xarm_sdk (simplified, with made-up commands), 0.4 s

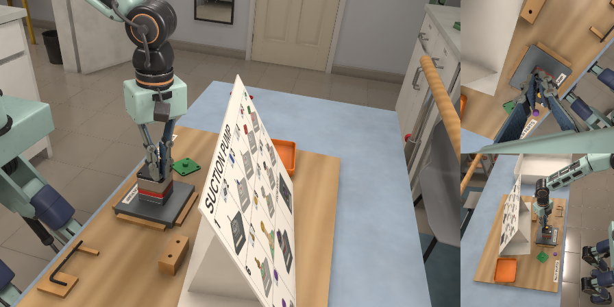R 500 -27 128, 0 1 -100, -67 -74 0, 8. Base. Camera 778 -587 569, -20 82 -54, 96 27 6
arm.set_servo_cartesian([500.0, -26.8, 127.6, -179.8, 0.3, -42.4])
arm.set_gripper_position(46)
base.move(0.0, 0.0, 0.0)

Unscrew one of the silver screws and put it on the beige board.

arm.set_servo_cartesian([499.3, -27.5, 127.6, -179.3, 0.2, -24.9])
arm.set_gripper_position(0)
